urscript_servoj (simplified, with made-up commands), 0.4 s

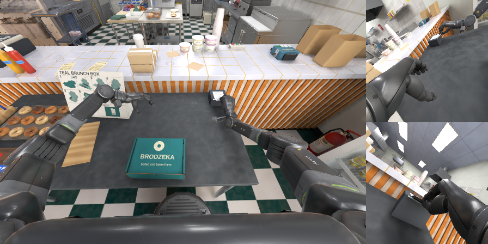R joints 52 28 -83 43 -78 -42 156, 716 -284 88, 85 -1 -52, 52 0 85, 0, tips 15 42 123, 21 52 126, 4 52 124, -12 50 122, -27 49 109. L joints 54 41 -52 69 102 -55 -43, 580 202 149, 3 -31 -95, -62 74 -26, 69, tips 15 -4 124, 21 -89 126, 4 -88 125, -12 -89 122, -28 -91 109. Torso joints 371. Base. Head -1 51. Camera 71 -1 657, 62 -1 -78, -2 -100 0
right: servoj([0.9051, 0.4833, -1.4550, 0.7516, -1.3595, -0.7289, 2.7290])
right: rq_move(255)
right: set_thumb([0.015, 0.042, 0.123])
right: set_index([0.021, 0.052, 0.126])
right: set_middle([0.004, 0.052, 0.124])
right: set_ring([-0.012, 0.050, 0.122])
right: set_little([-0.027, 0.049, 0.109])
left: servoj([0.9420, 0.7134, -0.9021, 1.1969, 1.7727, -0.9520, -0.7468])
left: rq_move(71)
left: set_thumb([0.015, -0.004, 0.124])
left: set_index([0.021, -0.089, 0.126])
left: set_middle([0.004, -0.088, 0.125])
left: set_ring([-0.012, -0.089, 0.122])
left: set_little([-0.028, -0.091, 0.109])
set_torso([0.371])
set_base([0.000, 0.000, 0.0000])
set_head([-0.0212, 0.8935])

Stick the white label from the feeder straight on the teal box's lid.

right: servoj([0.9313, 0.6459, -1.3466, 1.0898, -1.1344, -0.6611, 2.3971])
right: set_thumb([0.020, 0.076, 0.104])
right: set_index([0.018, 0.026, 0.113])
right: set_middle([0.004, 0.043, 0.119])
right: set_ring([-0.012, 0.043, 0.119])
left: rq_move(72)
left: set_little([-0.028, -0.091, 0.108])
set_base([0.000, 0.000, -0.0003])
set_head([-0.0191, 0.8933])
